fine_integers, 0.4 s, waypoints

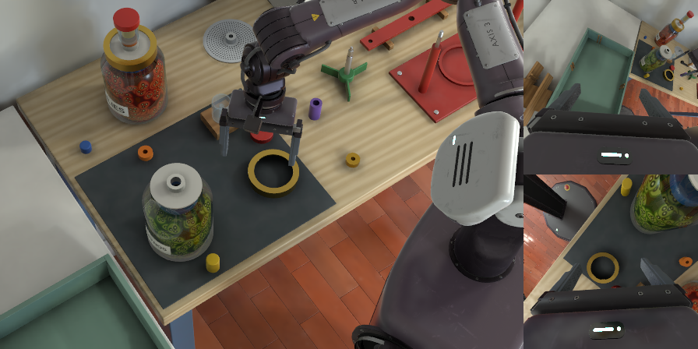R 472 -144 127, -10 21 -97, 90 44 0, 110. L 262 418 353, 63 -27 -73, -13 -96 25, 110. Base. Camera 42 554 1433, 26 -44 -86, -82 -57 4
47192,-14435,12677,-15500,-24962,-1869,10982,26193,41835,35313,26915,-494,9795,11000,0,0,0

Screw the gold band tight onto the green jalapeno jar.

46045,-18438,5684,-12515,-28846,2,10982,26174,41826,35335,26914,-498,9808,11000,-11,-12,0
